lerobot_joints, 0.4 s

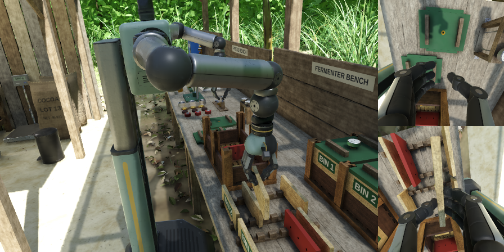R joints 87 85 -100 114 -81 -4 -57, 367 -467 218, -6 0 -100, -100 6 6, 8, tips 0 -14 144, 23 12 146, 0 11 147, -23 11 146. L joints 110 77 -127 115 -73 -4 -48, 405 432 219, 0 1 -100, 99 10 0, 24, tips 0 22 145, 23 -20 147, 0 -20 147, -23 -20 147. Torso joints 843. Base. Camera 152 -1165 690, 2 93 -38, 99 -6 -8
{"right_j1.pos": 87.4, "right_j2.pos": 84.9, "right_j3.pos": -100.4, "right_j4.pos": 114.0, "right_j5.pos": -81.0, "right_j6.pos": -4.1, "right_j7.pos": -57.5, "right_grip.pos": 6, "right_thumb_x.pos": 0.0, "right_thumb_y.pos": -13.8, "right_thumb_z.pos": 144.0, "right_index_x.pos": 23.0, "right_index_y.pos": 11.7, "right_index_z.pos": 146.3, "right_middle_x.pos": 0.0, "right_middle_y.pos": 11.4, "right_middle_z.pos": 146.8, "right_ring_x.pos": -23.0, "right_ring_y.pos": 11.3, "right_ring_z.pos": 146.3, "left_j1.pos": 110.4, "left_j2.pos": 77.1, "left_j3.pos": -127.0, "left_j4.pos": 115.0, "left_j5.pos": -72.8, "left_j6.pos": -3.6, "left_j7.pos": -48.1, "left_grip.pos": 19, "left_thumb_x.pos": 0.0, "left_thumb_y.pos": 21.8, "left_thumb_z.pos": 144.9, "left_index_x.pos": 23.0, "left_index_y.pos": -19.8, "left_index_z.pos": 146.7, "left_middle_x.pos": 0.0, "left_middle_y.pos": -19.8, "left_middle_z.pos": 146.7, "left_ring_x.pos": -23.0, "left_ring_y.pos": -19.9, "left_ring_z.pos": 146.8, "t1.pos": 842.7, "forward.pos": 0.0, "left.pos": 0.0, "turn_left.pos": 0.0}

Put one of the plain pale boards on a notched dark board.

{"right_j1.pos": 100.5, "right_j2.pos": 74.2, "right_j3.pos": -108.3, "right_j4.pos": 122.6, "right_j5.pos": -83.5, "right_j6.pos": 1.3, "right_j7.pos": -26.9, "right_grip.pos": 0, "right_thumb_x.pos": 0.0, "right_thumb_y.pos": 15.2, "right_thumb_z.pos": 126.9, "right_index_x.pos": 23.0, "right_index_y.pos": -4.1, "right_index_z.pos": 139.6, "right_middle_x.pos": 0.0, "right_middle_y.pos": -6.6, "right_middle_z.pos": 138.8, "right_ring_x.pos": -23.0, "right_ring_y.pos": -4.7, "right_ring_z.pos": 139.4, "left_j1.pos": 108.8, "left_j2.pos": 77.4, "left_j3.pos": -125.5, "left_j4.pos": 114.9, "left_j5.pos": -72.8, "left_j6.pos": -4.0, "left_j7.pos": -48.3, "left_grip.pos": 19, "left_thumb_x.pos": 0.0, "left_thumb_y.pos": 21.7, "left_thumb_z.pos": 144.9, "left_index_x.pos": 23.0, "left_index_y.pos": -20.6, "left_index_z.pos": 146.8, "left_middle_x.pos": 0.0, "left_middle_y.pos": -20.6, "left_middle_z.pos": 146.8, "left_ring_x.pos": -23.0, "left_ring_y.pos": -20.6, "left_ring_z.pos": 146.8, "t1.pos": 845.1, "forward.pos": 0.1, "left.pos": -0.1, "turn_left.pos": 0.0}
